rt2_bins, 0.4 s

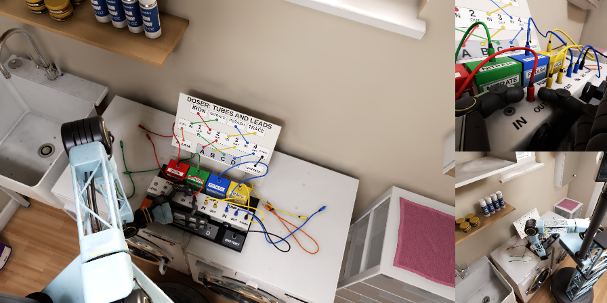R 510 220 77, 91 -41 -6, -41 -91 1, 19, tips 0 -23 158, 30 119 162, 0 20 161, -30 118 162. Base. Camera 169 -161 1401, 39 28 -88, 64 -76 5

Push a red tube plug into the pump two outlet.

0 119 132 129 127 125 126 222 128 128 128 128 130 126 128 128 128 128 129 127 128 128 128
